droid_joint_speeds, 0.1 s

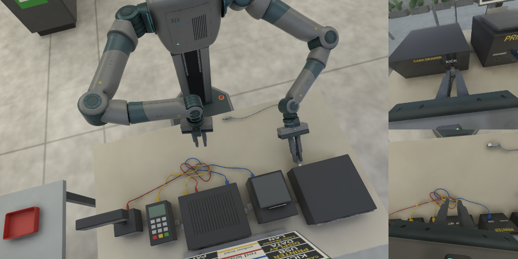R joints 94 27 -104 115 76 -78 -77, 569 -76 1010, 20 -1 -98, 21 98 4, 26. L joints 49 56 -76 105 6 -49 78, 723 349 899, 82 0 -57, 0 -100 0, 14. Torso joints 803. Base. Camera 952 -88 2010, -42 0 -91, 22 97 -10

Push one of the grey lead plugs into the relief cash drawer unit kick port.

[0.00, 0.00, 0.00, 0.00, 0.00, 0.00, 0.00, 0.80, 0.03, -0.05, 0.01, -0.10, 0.05, 0.04, -0.05, 1.00, 0.000, 0.000, 0.000, 0.00]
